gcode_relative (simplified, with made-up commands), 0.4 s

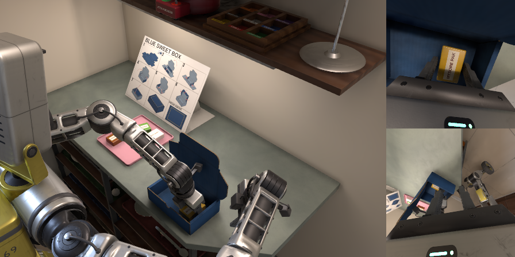R 439 -333 160, -2 42 -91, -70 -65 -29, 40. L 447 -153 20, 26 0 -97, 1 -100 0, 61. Base. Camera -79 -704 983, 54 56 -63, 72 -69 0

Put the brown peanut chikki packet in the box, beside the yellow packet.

T2 G91 G1 X-16.8 Y28.4 Z90.8 A-6.7 B0.0 C0.0 S69.0
